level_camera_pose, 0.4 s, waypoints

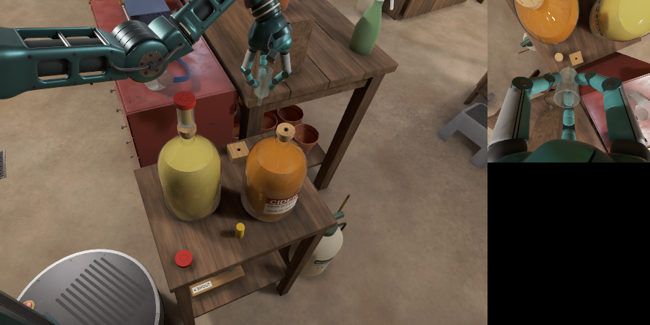R 87 504 641, 0 100 -6, -86 3 51, 29, tips 0 -23 152, 17 10 150, -22 13 152. Base. Camera 1559, 6 79 61, 100 -8 0
R522626410500600494414503551029t500500500i500500500m500500500 B500500500

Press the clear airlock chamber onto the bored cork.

R533611385499600498437500578014t499530483i470483480m536475472
